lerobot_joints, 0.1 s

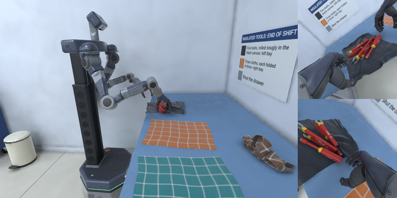R joints 32 35 -40 82 37 -81 -14, 542 -169 864, -16 4 -99, 87 47 -12, 51, tips 15 14 124, 21 80 125, 4 80 125, -13 81 122, -27 82 110. L joints 32 -22 -41 126 -10 -56 1, 407 108 893, 25 -10 -96, -97 3 -26, 51, tips 15 -14 124, 21 -80 126, 4 -80 125, -13 -80 122, -27 -83 109. Torso joints 602. Base. Camera 587 -1226 1282, -12 95 -30, 99 12 -4
{"right_j1.pos": 31.8, "right_j2.pos": 35.1, "right_j3.pos": -40.5, "right_j4.pos": 82.1, "right_j5.pos": 37.0, "right_j6.pos": -81.2, "right_j7.pos": -13.6, "right_grip.pos": 53, "right_thumb_x.pos": 15.1, "right_thumb_y.pos": 13.7, "right_thumb_z.pos": 124.4, "right_index_x.pos": 21.2, "right_index_y.pos": 79.8, "right_index_z.pos": 125.2, "right_middle_x.pos": 3.9, "right_middle_y.pos": 79.9, "right_middle_z.pos": 125.3, "right_ring_x.pos": -12.6, "right_ring_y.pos": 80.5, "right_ring_z.pos": 121.6, "right_little_x.pos": -27.1, "right_little_y.pos": 82.4, "right_little_z.pos": 109.5, "left_j1.pos": 31.5, "left_j2.pos": -22.2, "left_j3.pos": -40.9, "left_j4.pos": 125.9, "left_j5.pos": -10.4, "left_j6.pos": -56.1, "left_j7.pos": 1.2, "left_grip.pos": 53, "left_thumb_x.pos": 14.8, "left_thumb_y.pos": -13.9, "left_thumb_z.pos": 124.1, "left_index_x.pos": 21.0, "left_index_y.pos": -79.7, "left_index_z.pos": 125.6, "left_middle_x.pos": 4.4, "left_middle_y.pos": -80.0, "left_middle_z.pos": 125.4, "left_ring_x.pos": -12.6, "left_ring_y.pos": -80.3, "left_ring_z.pos": 121.6, "left_little_x.pos": -27.4, "left_little_y.pos": -82.5, "left_little_z.pos": 108.8, "t1.pos": 601.9, "forward.pos": 0.0, "left.pos": 0.0, "turn_left.pos": 0.0}

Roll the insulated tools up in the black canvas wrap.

{"right_j1.pos": 31.9, "right_j2.pos": 33.5, "right_j3.pos": -40.8, "right_j4.pos": 81.7, "right_j5.pos": 36.2, "right_j6.pos": -79.6, "right_j7.pos": -14.2, "right_grip.pos": 53, "right_thumb_x.pos": 15.2, "right_thumb_y.pos": 13.6, "right_thumb_z.pos": 124.4, "right_index_x.pos": 21.3, "right_index_y.pos": 80.1, "right_index_z.pos": 125.2, "right_middle_x.pos": 3.9, "right_middle_y.pos": 79.9, "right_middle_z.pos": 125.3, "right_ring_x.pos": -12.6, "right_ring_y.pos": 81.0, "right_ring_z.pos": 121.6, "right_little_x.pos": -27.2, "right_little_y.pos": 83.1, "right_little_z.pos": 109.5, "left_j1.pos": 31.5, "left_j2.pos": -22.2, "left_j3.pos": -40.9, "left_j4.pos": 125.9, "left_j5.pos": -10.4, "left_j6.pos": -56.0, "left_j7.pos": 1.2, "left_grip.pos": 54, "left_thumb_x.pos": 14.2, "left_thumb_y.pos": -13.1, "left_thumb_z.pos": 124.4, "left_index_x.pos": 21.0, "left_index_y.pos": -79.5, "left_index_z.pos": 125.6, "left_middle_x.pos": 4.4, "left_middle_y.pos": -80.4, "left_middle_z.pos": 125.4, "left_ring_x.pos": -12.6, "left_ring_y.pos": -80.7, "left_ring_z.pos": 121.6, "left_little_x.pos": -27.4, "left_little_y.pos": -82.7, "left_little_z.pos": 108.9, "t1.pos": 601.9, "forward.pos": 0.1, "left.pos": 0.0, "turn_left.pos": 0.0}
